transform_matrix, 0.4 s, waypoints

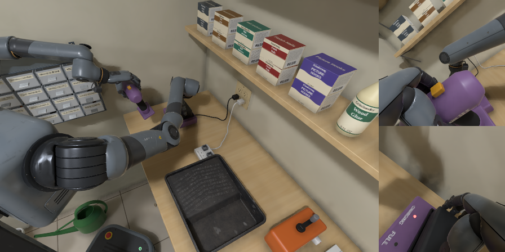R 741 -188 982, -1 -1 -100, 73 69 -1, 96, tips 17 -17 120, 30 113 119, 6 113 122, -19 114 117. L 552 -36 1177, 27 -21 -94, -74 58 -34, 36, tips 17 -15 123, 25 -68 125, 6 -68 124, -15 -72 121. Camera -74 -513 1712, 67 22 -71, 32 -95 1
right matrix: -0.686 0.728 -0.006 0.741 0.728 0.686 -0.011 -0.188 -0.004 -0.012 -1.000 0.982; gripper: 0.096; thumb: 0.017 -0.017 0.120; index: 0.030 0.113 0.119; middle: 0.006 0.113 0.122; ring: -0.019 0.114 0.117
left matrix: -0.619 -0.738 0.268 0.552 -0.785 0.583 -0.207 -0.036 -0.003 -0.339 -0.941 1.177; gripper: 0.036; thumb: 0.017 -0.015 0.123; index: 0.025 -0.068 0.125; middle: 0.006 -0.068 0.124; ring: -0.015 -0.072 0.121

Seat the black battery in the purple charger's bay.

right matrix: -0.684 0.729 -0.016 0.739 0.729 0.684 -0.016 -0.188 0.000 -0.023 -1.000 0.979; thumb: 0.017 -0.023 0.116; index: 0.031 0.119 0.114; middle: 0.006 0.120 0.117; ring: -0.019 0.120 0.113
left matrix: -0.619 -0.737 0.270 0.552 -0.785 0.584 -0.207 -0.036 -0.005 -0.340 -0.940 1.180; gripper: 0.021; thumb: 0.019 -0.044 0.117; index: 0.024 -0.048 0.118; middle: 0.006 -0.056 0.119; ring: -0.016 -0.069 0.120
